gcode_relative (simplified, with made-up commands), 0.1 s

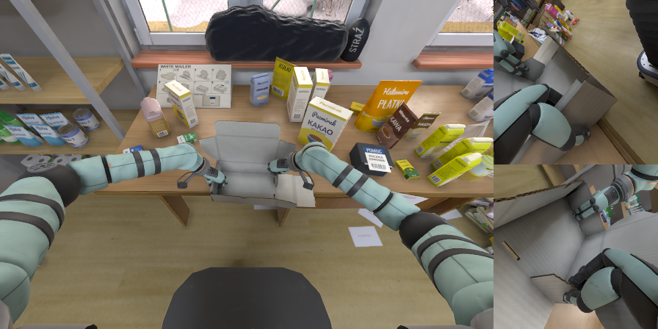R 511 -110 813, 32 -5 -95, 18 98 0, 0, tips 11 30 104, 18 38 104, 4 41 104. L 472 118 779, 10 14 -99, 3 99 14, 9, tips 13 -28 103, 18 -48 105, 4 -50 104. Base. Head 0 48. Camera 115 0 1397, 60 0 -80, 0 -100 0

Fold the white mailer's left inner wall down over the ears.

T2 G91 G1 X0.0 Y0.0 Z0.0 A0.0 B0.0 C0.0 S0.0
T2 M100 (thumb) 0.1 -1.6 -0.7
